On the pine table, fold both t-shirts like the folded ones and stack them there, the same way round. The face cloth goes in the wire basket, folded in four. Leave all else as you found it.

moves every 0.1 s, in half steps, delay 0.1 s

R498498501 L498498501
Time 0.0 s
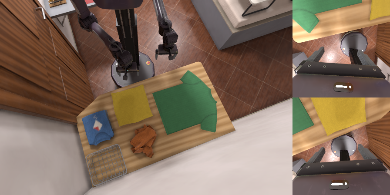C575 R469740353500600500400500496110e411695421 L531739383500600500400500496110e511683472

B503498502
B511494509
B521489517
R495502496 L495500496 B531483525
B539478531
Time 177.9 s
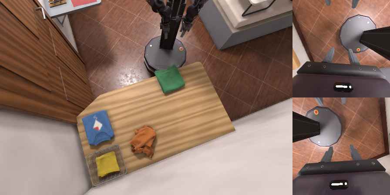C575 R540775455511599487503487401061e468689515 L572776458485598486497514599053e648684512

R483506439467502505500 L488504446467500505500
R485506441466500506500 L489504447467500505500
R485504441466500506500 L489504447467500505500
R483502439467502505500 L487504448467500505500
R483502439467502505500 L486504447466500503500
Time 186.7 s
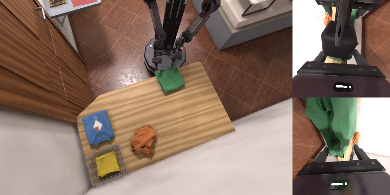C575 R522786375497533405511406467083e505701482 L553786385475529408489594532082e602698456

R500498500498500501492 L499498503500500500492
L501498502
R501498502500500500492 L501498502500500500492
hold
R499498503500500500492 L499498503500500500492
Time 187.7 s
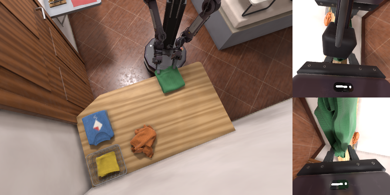C575 R522786375497532405511406467043e505701482 L553786385475529408489594533042e603698455

R498498501500500500492 L501498502498500501492
hold
R501498502500500500492 L499498503500500500492
hold
R501500502500500500492 L501500502500500500492
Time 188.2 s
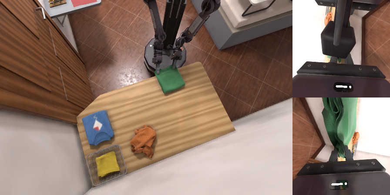C575 R522785374497533405511406467019e505701482 L553786385475529408488594532018e602698456

hold
R499500503500500500495 L501500504500500500496
hold
R498502504500500500497 L499504503502500499497
R499502503
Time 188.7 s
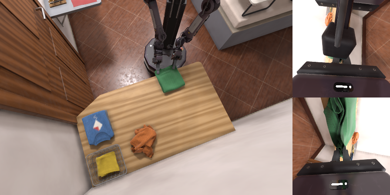C575 R522785374497532405511406468008e505701482 L553785385475528407488594531009e602698456

L499504503502500499497
hold
hold
R498494501506500501500 L501496504506502501500
R498482501509502503500 L501484502508502502500
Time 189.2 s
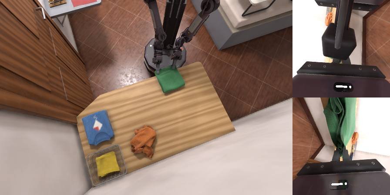C575 R522785374497531405511406469007e505701481 L553785385476528407488594531008e601698457

R502466499511500505500 L502466496511500502500
R502454496511500505500 L502454496512500504500
R502448496512500504500 L504448495512500507500
R504448495512500504500 L503450493512500507500
R503450493512500504500 L503450493512500504500
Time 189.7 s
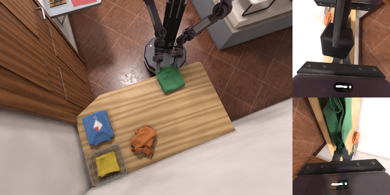C575 R522776373496541409514410459007e497702490 L553776384474536410486590541008e618692441

R503452493512500504500 L503450493512500504500
R503452493512500504500 L502452492513500506500
R504452492511500505500 L502452492513502506500
R503452491511500505500 L504452492511502505500
R503452491512500504500 L504452492511500505500
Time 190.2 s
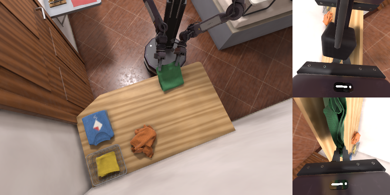C575 R523763371494551414518416449007e492701493 L554763381472546416482584552008e633683432

R503452491511500505500 L504452492511500502500
R503452491509500503500 L503452491509500503500
R503452491509500503500 L502454489511500505500
R504452488509500503500 L504454488511500505500
R506454487509500503500 L506454487509500503500e535468491
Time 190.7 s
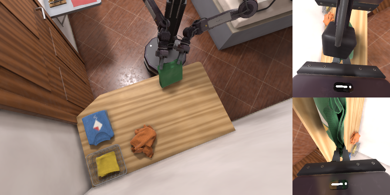C575 R524750368492560420521423440007e491701491 L555750378470553421479577560008e644675429

R506454487511500505500 L505454489509500503500
R506454487512500504500 L506452487509500503500
R506452487511500502500 L506454487512500504500
R504454485509500503500 L504454485512500504500
R506454484509502503500 L504454485509500503500
